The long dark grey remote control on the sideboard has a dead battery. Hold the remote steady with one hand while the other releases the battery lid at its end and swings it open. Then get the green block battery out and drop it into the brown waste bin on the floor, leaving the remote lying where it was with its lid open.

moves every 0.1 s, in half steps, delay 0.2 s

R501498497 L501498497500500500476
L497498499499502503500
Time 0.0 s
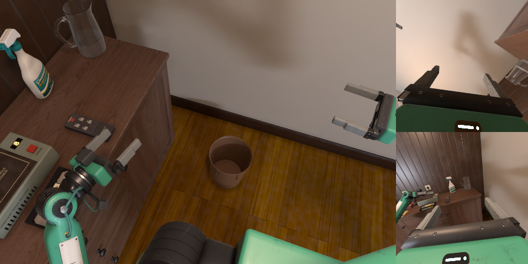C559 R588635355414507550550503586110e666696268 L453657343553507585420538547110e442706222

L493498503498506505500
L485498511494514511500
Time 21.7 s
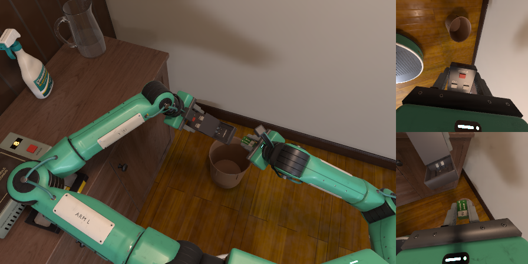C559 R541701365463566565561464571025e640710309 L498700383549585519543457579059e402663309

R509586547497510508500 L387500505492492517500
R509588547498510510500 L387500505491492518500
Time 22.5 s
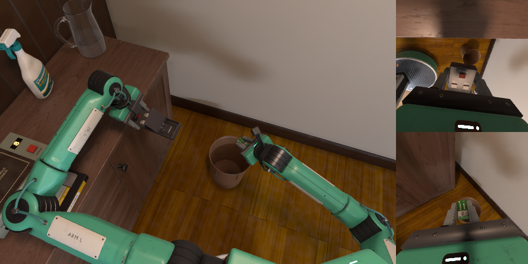C559 R544739387462564567574477564025e639730299 L450701386528595512542477588059e397677298

R507586548497510508500 L387498505492494517500
R509586547497510508500 L386498503492494517500
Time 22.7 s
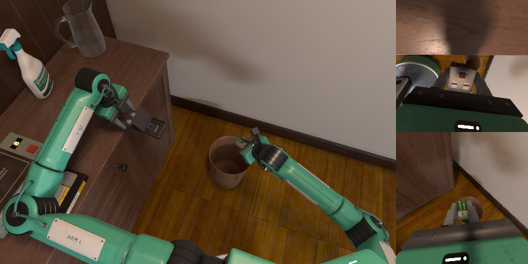C559 R545751393462564567577482561025e635735297 L435701387521597510540483590059e397679297

R507584548498508510500 L386498503490492516500
R507586548498508510500 L386498503491492518500
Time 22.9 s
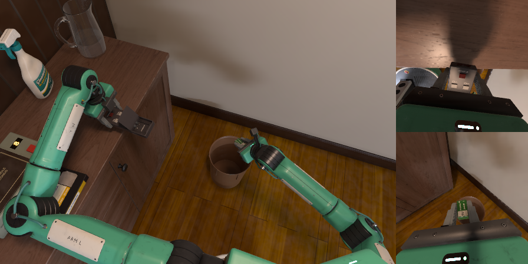C559 R546759397462564567579484559025e633736296 L426701387516598508539486591059e397679297

R507584548496510511500 L389500504492492517500
R507584548496510511500 L402514504495494513500
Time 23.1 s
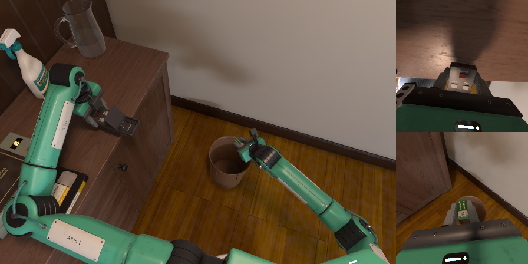C559 R547771404462563568582488556025e627738296 L411702388509599504537493593059e397678297

R507584548498510510500 L424530503496494511500
R506580546497508508500 L452542501
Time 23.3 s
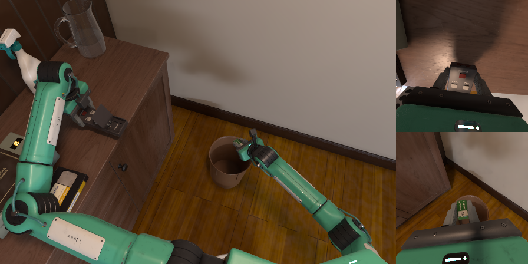C559 R547780409462563568584493554025e621739297 L399702389504600502535497594059e397677298

R504572542497508508500 L476546500
R506548532498508505500 L492536497
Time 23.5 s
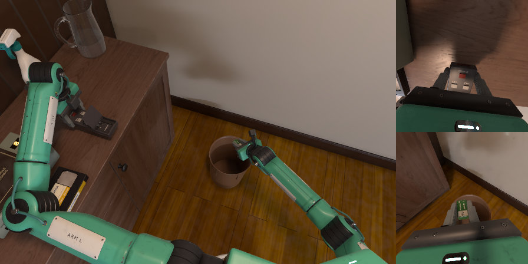C559 R548787413462562568586495552025e618738297 L394705389501600501533499594059e397677298

R505528520 L498522496e497496499
R502510510501502502500 L503506496500500500500
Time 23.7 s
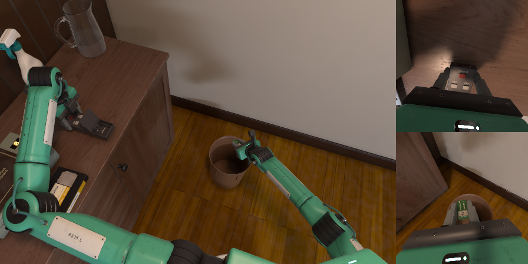C559 R548798419462562569587499549025e607735301 L390712389500600500533500594059e397678297

hold
hold
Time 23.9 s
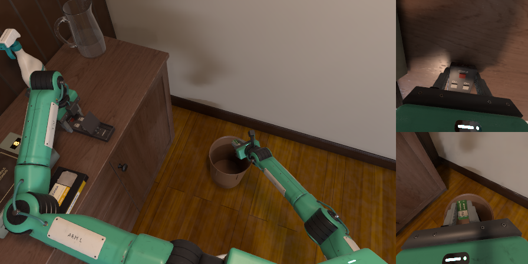C559 R549800421463562569588500548025e604733302 L390714389500600500533500594059e397678297

hold
hold
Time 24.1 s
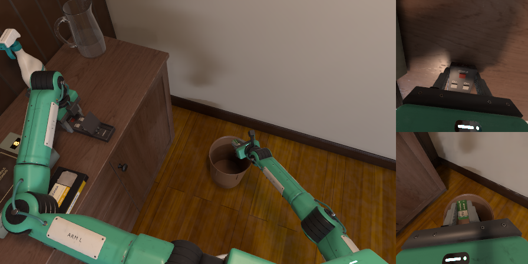C559 R549800421463562569588500547025e602732302 L390714389500600500533500594059e397678297

hold
R500494496
R500492496
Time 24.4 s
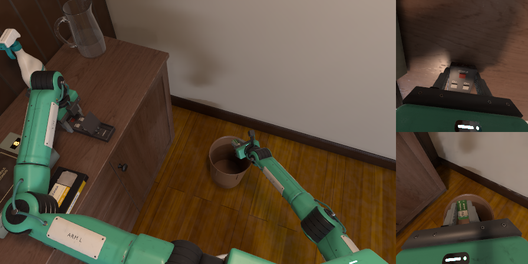C559 R549800421463562569588500547025e602732302 L390714389500600500533500594059e397678297

hold
hold
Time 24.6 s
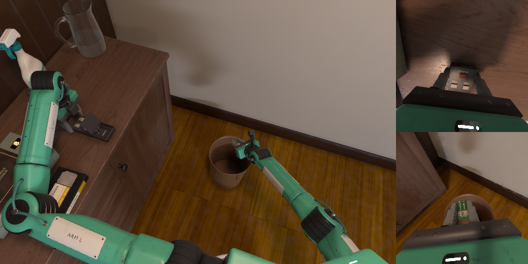C559 R549800421463562569588500547025e602732302 L390714389500600500533500594059e397678297

hold
L501496497
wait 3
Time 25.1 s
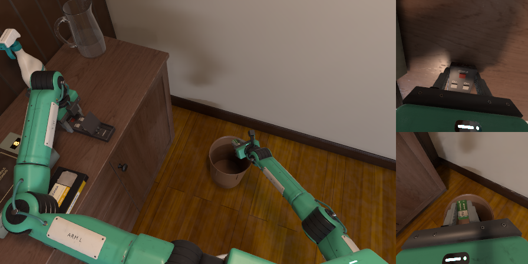C559 R549800421463562569588500547025e603732302 L390714389500600500533500594059e397678297

R501496497500500500530 L501498497500500500527
hold
hold
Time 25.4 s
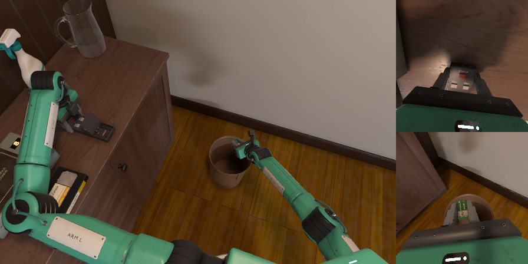C559 R549800421463562569588500547025e603732302 L390714389500600500533500594061e397678297

hold
R502492495 L501490497501500502500
